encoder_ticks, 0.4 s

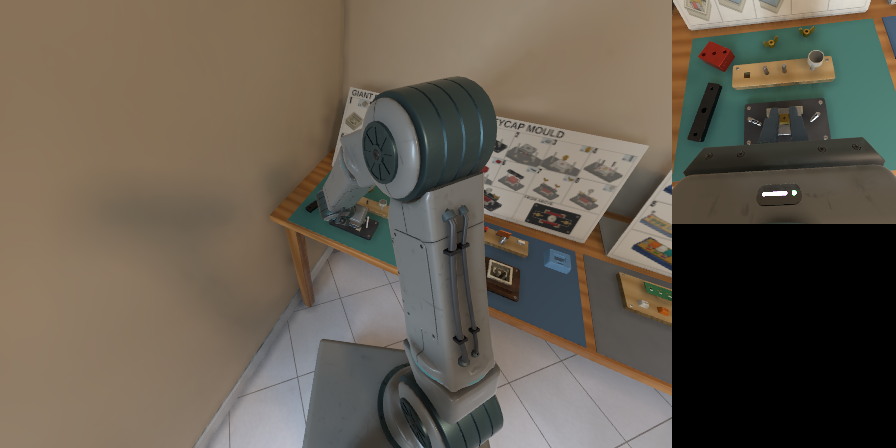R joints -33 25 -1 124 96 -31 128, 544 169 58, 61 -22 -76, -35 -94 -1, 15. Torso joints 448. Base. Camera 0 160 634, 64 8 -76, 13 -99 0
1673,2332,2038,3453,3142,1695,3503,15,448,0,0,2048

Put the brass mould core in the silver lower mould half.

1671,2338,2037,3454,3131,1696,3516,0,448,0,0,2048
